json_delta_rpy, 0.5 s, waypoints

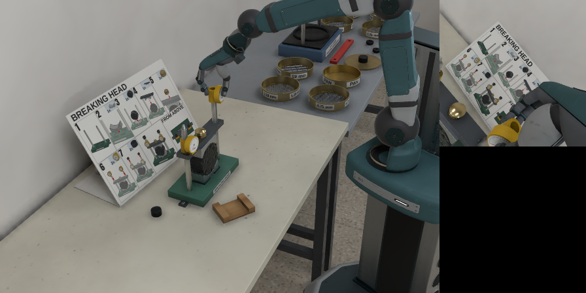R 328 -434 269, 0 0 -100, 50 -86 -1, 35, tips 15 20 124, 21 69 125, 4 71 125. Base. Camera 1176 681 1013, -51 -66 -56, -77 63 -5

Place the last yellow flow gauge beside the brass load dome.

{"arm": {"position": {"x": -0.3, "y": 0.2, "z": -44.1}, "rotation": {"roll": 0.7, "pitch": -1.1, "yaw": -1.5}, "grip": 0.21, "thumb": {"thumb_x": 0.6, "thumb_y": 16.2, "thumb_z": -3.1}, "index": {"index_x": -0.5, "index_y": -9.4, "index_z": -2.9}, "middle": {"middle_x": 0.1, "middle_y": -5.1, "middle_z": -1.7}}}
